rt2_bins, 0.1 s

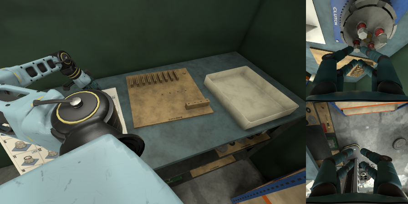R 433 -259 274, 0 0 -100, -30 -96 0, 15, tips 19 -16 131, 19 15 131, -19 16 131, -19 -16 131. L 122 679 121, 39 0 -92, 0 100 0, 14, tips 19 14 131, 19 -16 131, -19 -6 131, -19 8 131. Base. Head 58 49. Camera 92 68 641, 34 56 -75, 85 -52 0

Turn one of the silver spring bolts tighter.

0 128 128 128 128 128 128 221 128 128 128 128 128 128 128 128 128 128 128 128 128 128 128 128 128 128 255 128 121 126 128 138 124 128 139 122 128 117 123 128 128 128 128 128
